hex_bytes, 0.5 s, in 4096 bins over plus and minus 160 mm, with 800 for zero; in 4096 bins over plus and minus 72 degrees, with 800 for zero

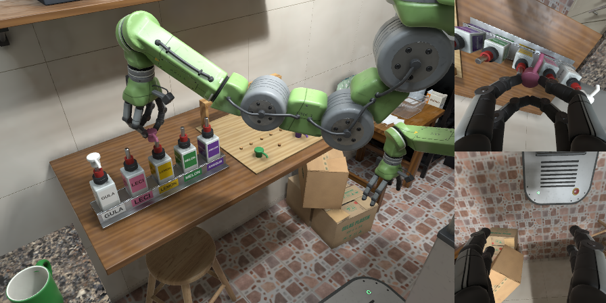R 552 871 929, 0 100 0, -85 0 -53, 126, tips 18 -74 147, 18 74 147, -18 74 147, -18 -74 147. L -230 446 744, -14 98 10, -55 1 -83, 23, tips 18 19 145, 18 -20 146, -18 -5 140, -18 4 140. Base. Camera 1584, -2 58 81, 100 3 0

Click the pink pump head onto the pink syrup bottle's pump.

800800800800800800000800800800800800800800800800800800800641A7686D800800800F03800800800800800800800800800800800800800800800
